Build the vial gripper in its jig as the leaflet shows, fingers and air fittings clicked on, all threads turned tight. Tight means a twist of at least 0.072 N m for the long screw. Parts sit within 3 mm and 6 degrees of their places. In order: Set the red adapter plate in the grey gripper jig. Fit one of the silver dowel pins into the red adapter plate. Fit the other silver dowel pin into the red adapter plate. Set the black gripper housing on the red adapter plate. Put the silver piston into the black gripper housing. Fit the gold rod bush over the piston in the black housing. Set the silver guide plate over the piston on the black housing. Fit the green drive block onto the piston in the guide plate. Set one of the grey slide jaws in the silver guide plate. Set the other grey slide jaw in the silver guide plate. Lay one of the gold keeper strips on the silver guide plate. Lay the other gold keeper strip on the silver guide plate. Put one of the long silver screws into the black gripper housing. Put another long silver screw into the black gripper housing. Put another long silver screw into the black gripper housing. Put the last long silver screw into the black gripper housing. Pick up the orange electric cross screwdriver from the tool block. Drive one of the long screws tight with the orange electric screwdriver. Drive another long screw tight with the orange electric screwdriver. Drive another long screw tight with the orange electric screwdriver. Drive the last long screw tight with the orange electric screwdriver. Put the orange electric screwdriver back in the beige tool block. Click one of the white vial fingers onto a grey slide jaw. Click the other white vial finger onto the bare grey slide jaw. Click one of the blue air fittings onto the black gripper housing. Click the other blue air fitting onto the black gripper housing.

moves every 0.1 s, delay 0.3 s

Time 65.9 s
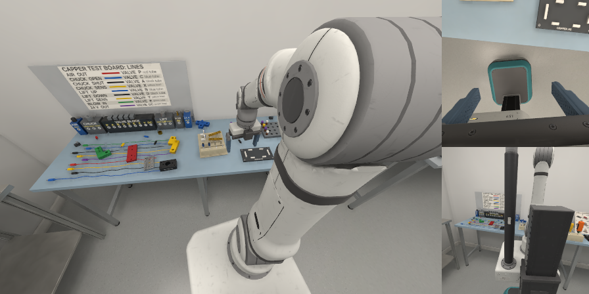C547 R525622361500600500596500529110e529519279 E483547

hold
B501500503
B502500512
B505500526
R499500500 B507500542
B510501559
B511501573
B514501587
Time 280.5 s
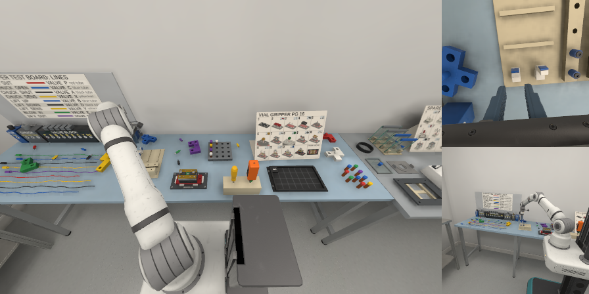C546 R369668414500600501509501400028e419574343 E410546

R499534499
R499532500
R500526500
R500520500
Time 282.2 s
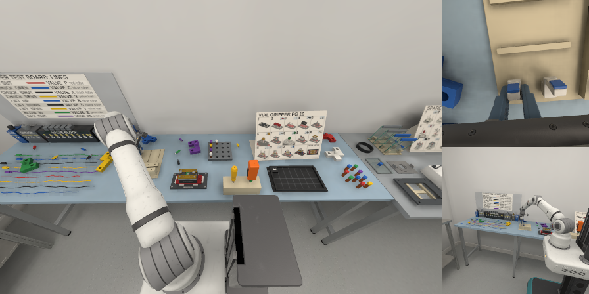C546 R369686414500600501509501400018e416583346 E410546

hold
R500488500
R500476500500498500500
R500460499500487500500
R502453498500475500500
R505450497500468500500
R510455495499466500500
R516462492499465499500
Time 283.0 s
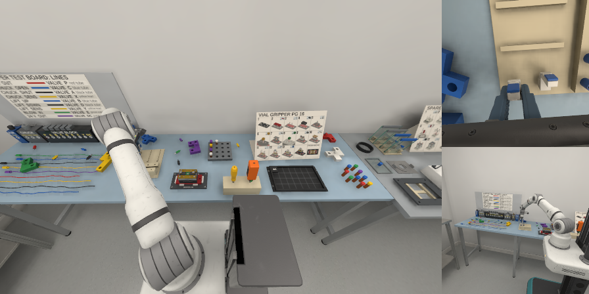C546 R369678414500600501515501401018e417578345 E410546

R522468489499465499500
R529476484500465500500
R535482481500466500500
R541489478499466500500
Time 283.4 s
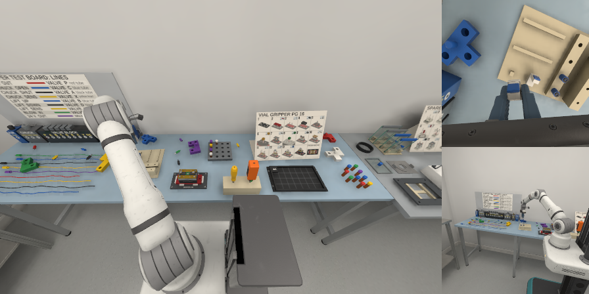C546 R372659412499600500558501419018e422566340 E410546

R545494476499465499500
R549499475499465499500
R550500474500465500500
R550500473500465500500
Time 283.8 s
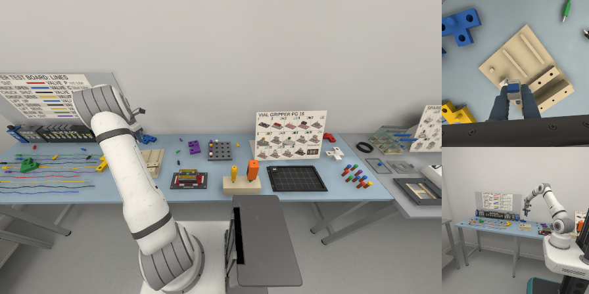C546 R386651405499600501589501455018e431552333 E410546

R550499473500465500500
R549500474499465499500
R549500474499465499500
R550500474500465499500
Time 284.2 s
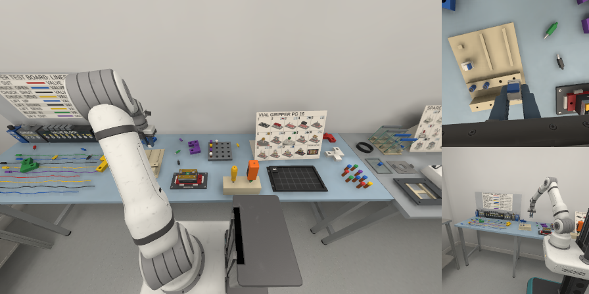C546 R406651395499600501600501503018e442541325 E410546

R550499473500465500500
R550499473500465500500
R549500474500465499500
R549501474500465499500
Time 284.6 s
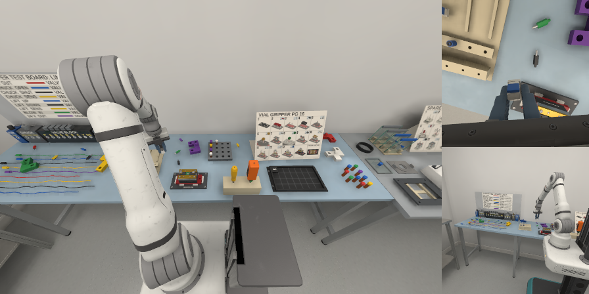C546 R426651384500600500587500549018e452533316 E410546

R548502475499465499500
R546504476499465500500
R542508478500466500500
R531515484500472500500
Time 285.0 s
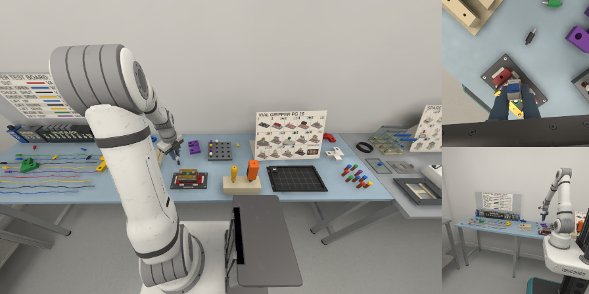C546 R447651374500600501554500584018e461527308 E410546

R519521490500479499500
R508517496500488499500
R503508499
R500501500500499500500
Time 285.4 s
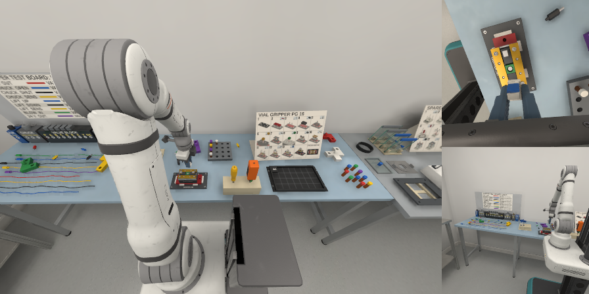C546 R463654365499600501511500599018e467525304 E410546

R500500500
hold
hold
hold
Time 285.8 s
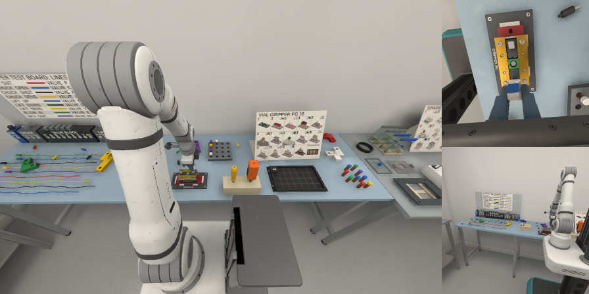C546 R466659364500600500500500600018e468527307 E410546

R500506500
R500512500
R500515500
R500514500
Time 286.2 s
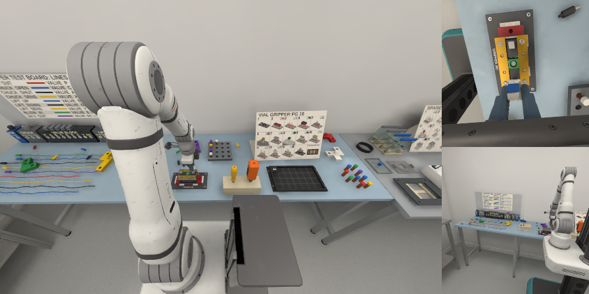C546 R466659364500600500500500600018e468527307 E410546

R500509500
R500505500501499500500
R500503500
R500504500500500500500
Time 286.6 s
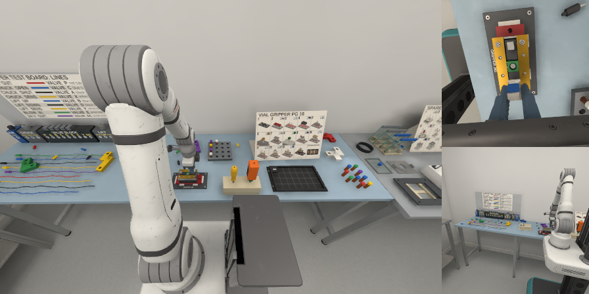C546 R466665364500600500500500600018e468529312 E410546

hold
R500502501
hold
hold
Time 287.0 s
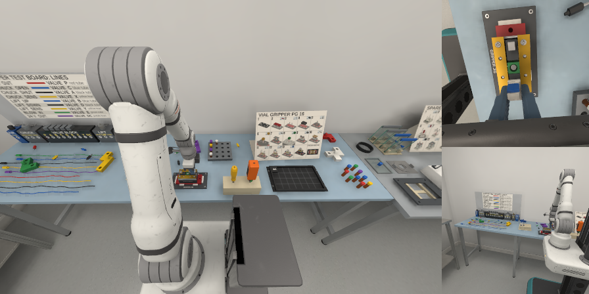C546 R466666364500600501500499600018e468529313 E410546

hold
R500503500
R500506500
R500507500
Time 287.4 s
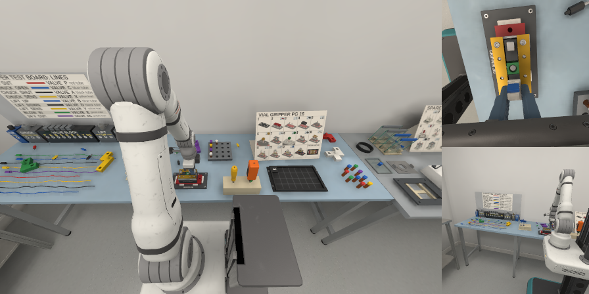C546 R466667364500600500500500600018e468530313 E410546

R500506500
R500508500
R500510500
hold
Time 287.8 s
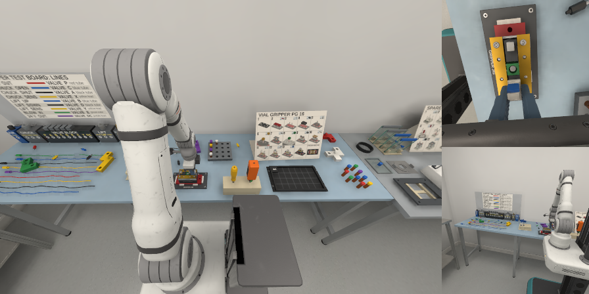C546 R466668364500600501500499600018e468530315 E410546

hold
R499507500
R499504500
R499501500
R500498500
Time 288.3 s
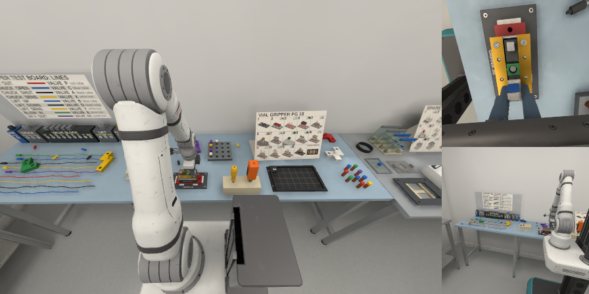C546 R466668365500600500500500600018e468530315 E410546

hold
R500498500
hold
hold
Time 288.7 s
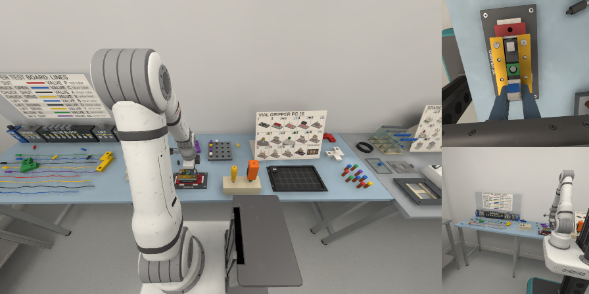C546 R466668364500600500500500600018e468530314 E410546

R500498500500500500511
hold
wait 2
R500495500
R500485500
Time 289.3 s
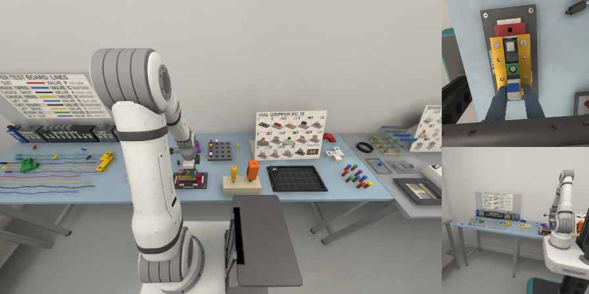C546 R466668364500600500500500600028e468530314 E410546

R500476500
R500473500
R492473503
R478473509500499500500
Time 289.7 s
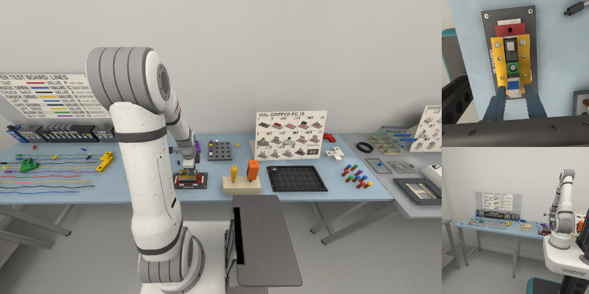C546 R466665364500600500500500600029e468529312 E410546

R462477515
R450486520500499500500
R443494523500499500500
R440499525500498500500
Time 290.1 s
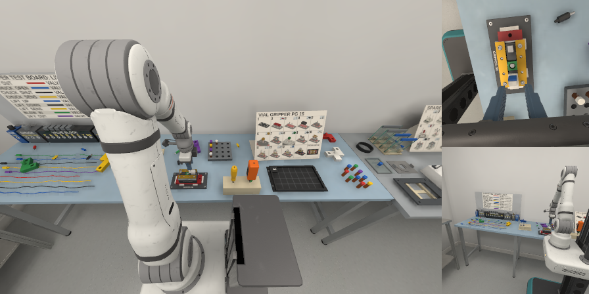C546 R462654366500600501499499600029e467525303 E410546

R439500525
R439501524
R439501524500499501500
R439501525500498501500
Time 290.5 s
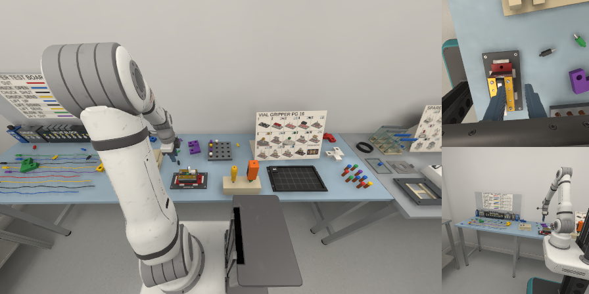C546 R440650374500600501498499600029e459528308 E410546

R440500525
R440500525500499500500
R440501524500499500500
R440502524500498501500
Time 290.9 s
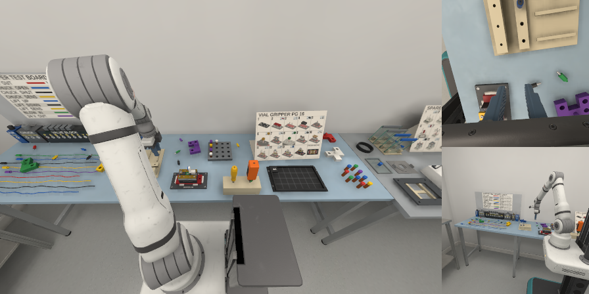C546 R415650384500600500496500600029e447534317 E410546

R442508524
R444517523501498501500
R453533519
R467548513500498500500
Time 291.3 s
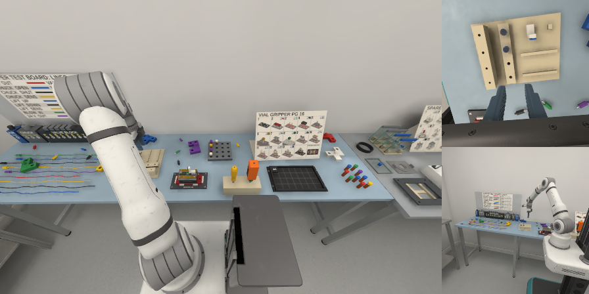C546 R388651394500600500493500600029e431548328 E410546

R483545508
R494525503
R499506501501500501500
hold
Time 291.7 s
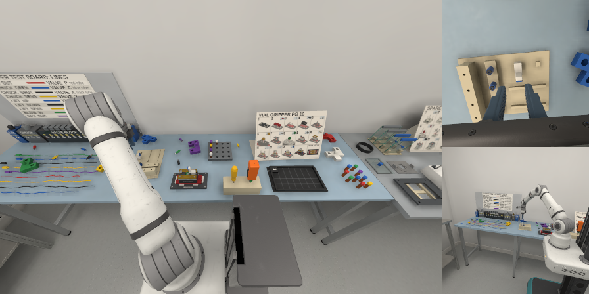C546 R371665401501600500491500600029e420563336 E410546

hold
hold
hold
hold
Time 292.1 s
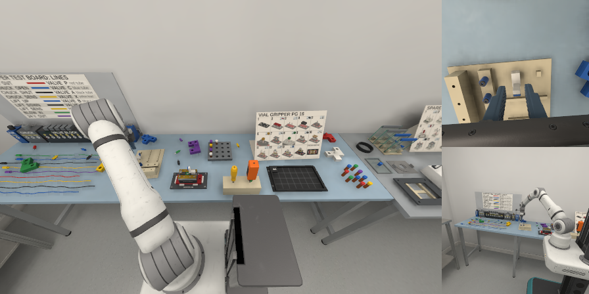C546 R370669401500600500491500600029e419564336 E410546

R501499500
hold
hold
hold
R500514500
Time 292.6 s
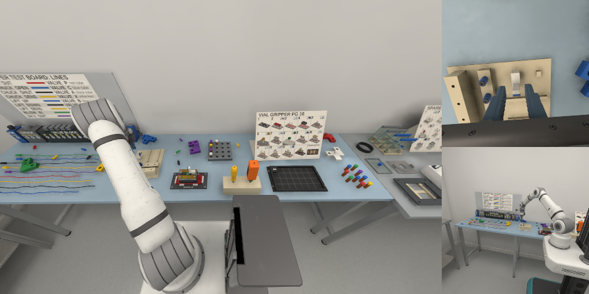C546 R370668401500600500491500600029e419564336 E410546

R500526501
R499534501
R499531501
R500526499
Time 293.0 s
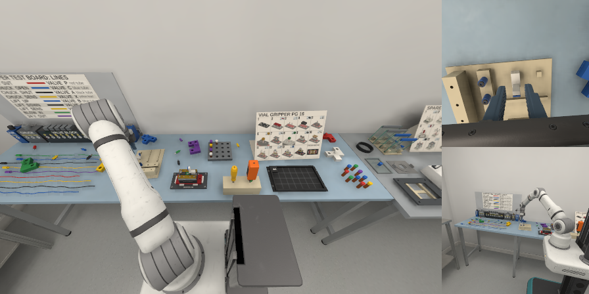C546 R370672402500600500491500600029e419565337 E410546

R500520500
R500512500
hold
hold
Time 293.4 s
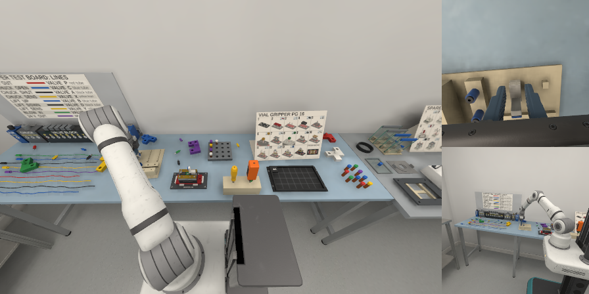C546 R370684402500600500491500600029e417571340 E410546

R500500500
R500500500500500500472
hold
hold
hold
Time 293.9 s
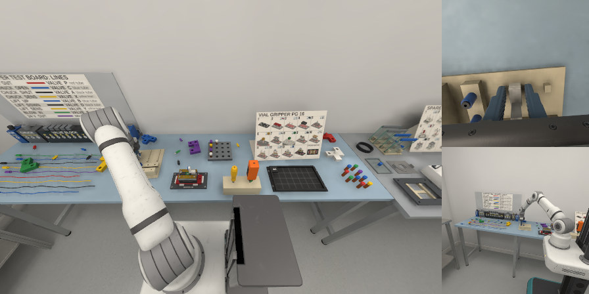C546 R370686402500600500491500600029e416573341 E410546

hold
hold
hold
hold
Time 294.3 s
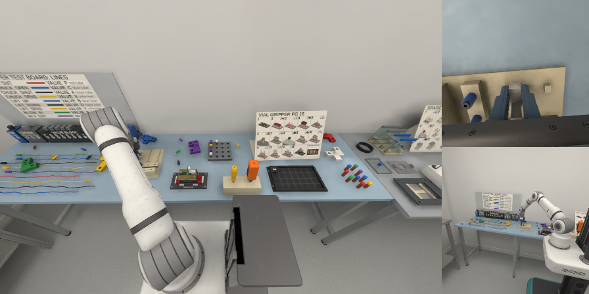C546 R370686402500600500491500600018e416573341 E410546

R500490500
R501477500
R501459500
R503447499500501500500
R510440495500502500500
R520442490
R534453483500502500500
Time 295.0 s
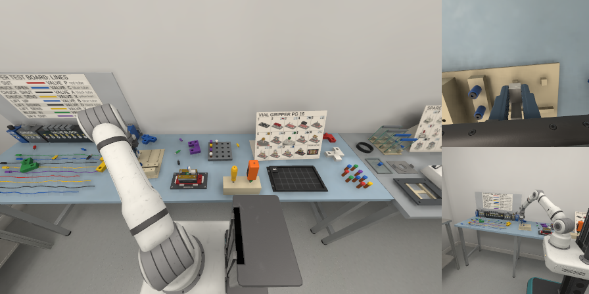C546 R370678402500600500491500600018e418568339 E410546

R545468478
R553483474499502499500
R557492472
R558498472
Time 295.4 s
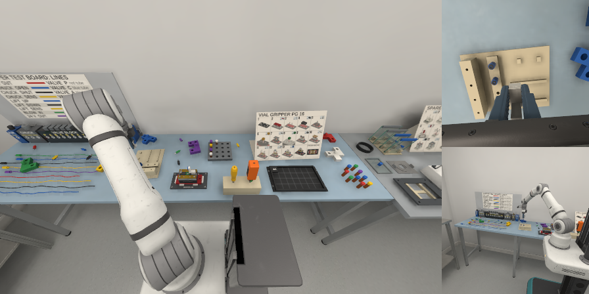C546 R378655398499600501493499600018e426553330 E410546

R558500472500501500500
R558501472500502500500
R558500471
R558500471500501499500
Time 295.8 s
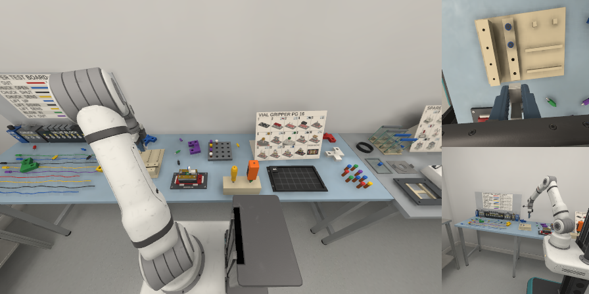C546 R400650387500600500495500600018e439539321 E410546

R558500472500501499500
R558503472499502499500
R555506473
R543516479
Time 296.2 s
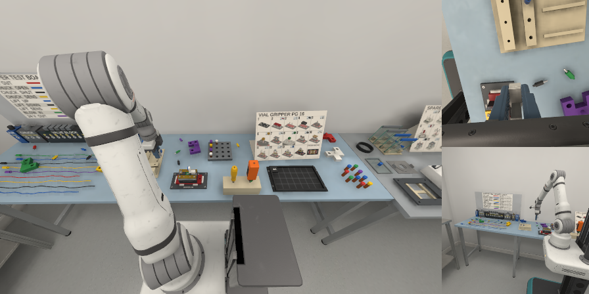C546 R424651376499600501497499600018e452530311 E410546

R529523486500501499500
R514520494
R505509498
hold
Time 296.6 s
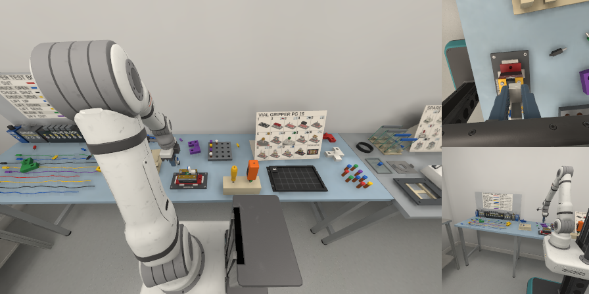C546 R446655365500600500499500600018e461526306 E410546

hold
hold
hold
hold
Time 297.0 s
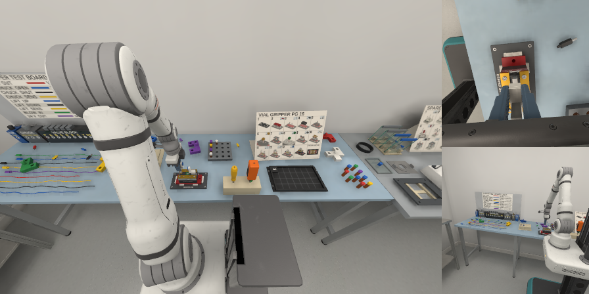C546 R449659364501600500500500600018e461527307 E410546

R499500501
hold
hold
hold
R500506499
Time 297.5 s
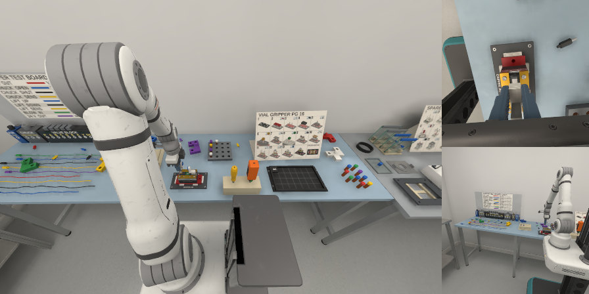C546 R449659364501600500500500600018e461527307 E410546

R500513499
R500516500
R499513500
R500508500
R500505500
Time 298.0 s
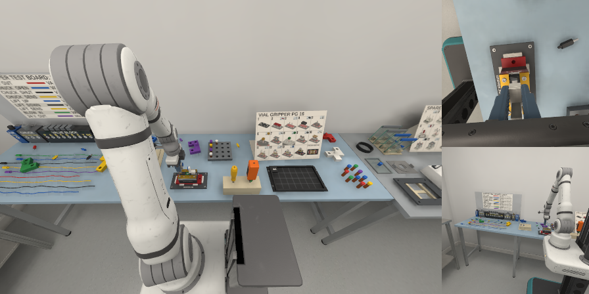C546 R449661364501600500500500600018e461528309 E410546

R500503500
R500504500
R500504500
hold
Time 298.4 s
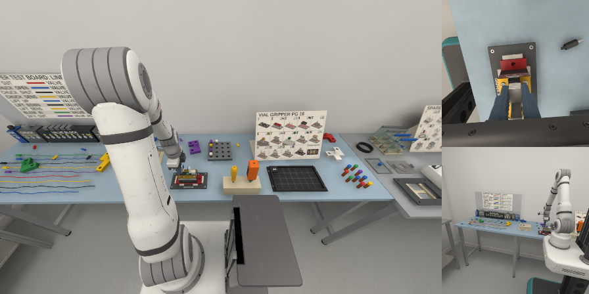C546 R449665364501600500500500600018e460529312 E410546

R500504500
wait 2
R500503501
R501502501
hold
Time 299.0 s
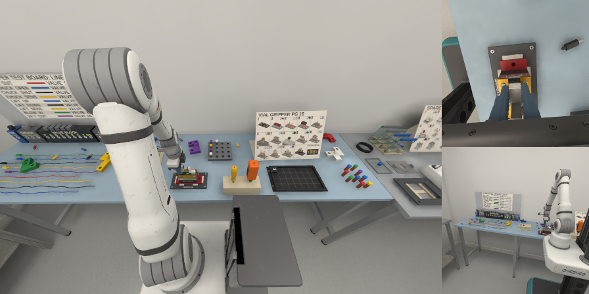C546 R449665364501600500500500600018e460530313 E410546

R500502501
R499502501
hold
R499502500
hold
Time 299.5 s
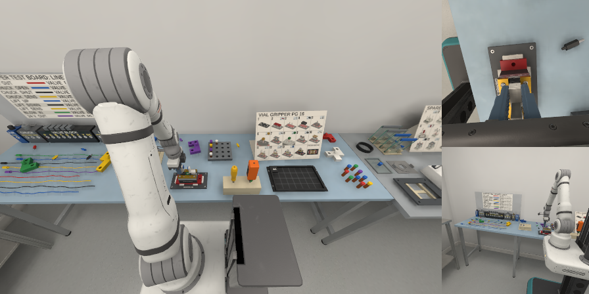C546 R449665364500600500500500600018e460530313 E410546

R499502499
R500502499
hold
R501502500
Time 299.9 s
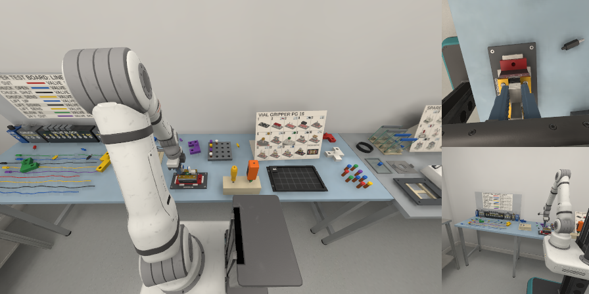C546 R449665364501600500500500600018e460530312 E410546

R501501501
hold
R499500501
hold
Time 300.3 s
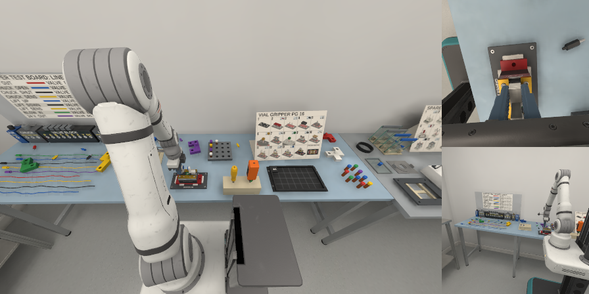C546 R449666364501600500500500600018e460530313 E410546

hold
hold
hold
hold
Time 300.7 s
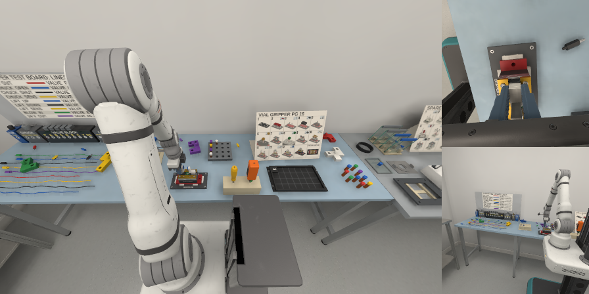C546 R449666364501600500500500600018e460530313 E410546

R500500500
R500501500
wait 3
R500503500
R500506500
R500507501
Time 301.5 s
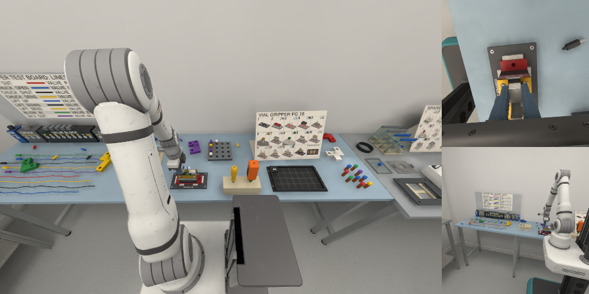C546 R449666364501600500500500600018e460530313 E410546

R500506501
R500508501
R500509501
R500510501
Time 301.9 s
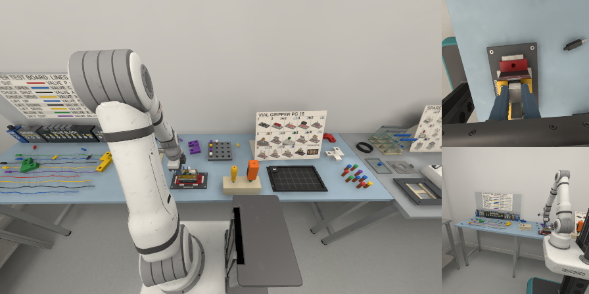C546 R449668364501600500500500600018e459531315 E410546

R500509501
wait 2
R500506501
R500503501
R500500501
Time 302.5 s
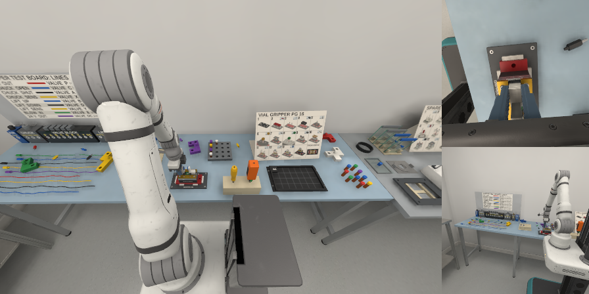C546 R449668364500600500500500600018e459531315 E410546

R500498501
R500497501
hold
hold
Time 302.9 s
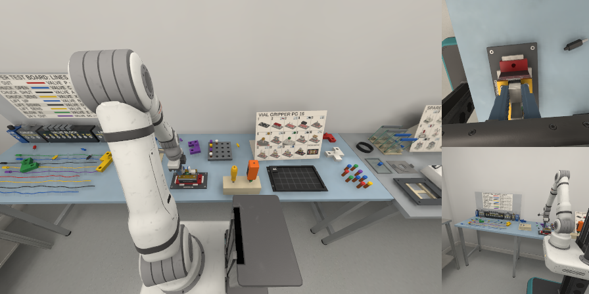C546 R449668364501600500500500600018e459531314 E410546

R500498501501500500511
hold
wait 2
R500494499
R500484499
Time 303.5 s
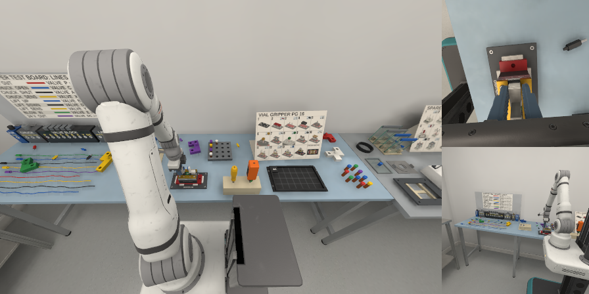C546 R449668364500600501500499600025e460530314 E410546

R500476500
R500473500
R493473502500505501500
R479473506500515502500
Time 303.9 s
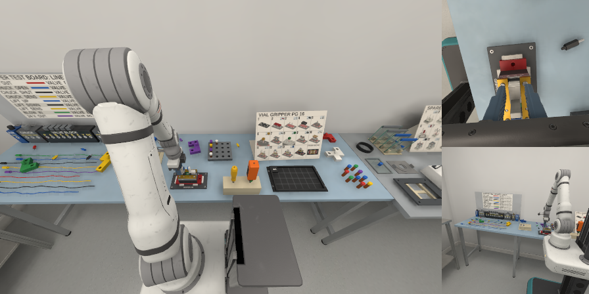C546 R449665364500600501500499600029e460529311 E410546

R462478512500524502500
R448488517500528503500
R440496519501529504500
R437499520502530504500
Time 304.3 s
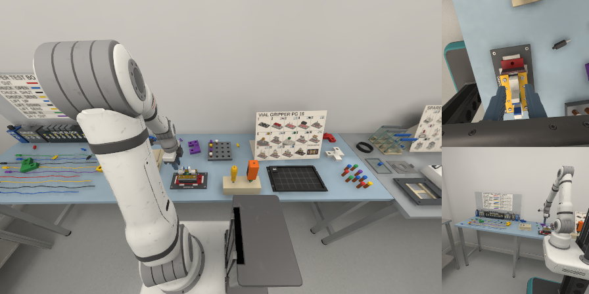C546 R443652366499600501513499599029e459526303 E410546

R437500520502530503500
R437500521502529503500
R438502521502529503500
R439503521503530504500
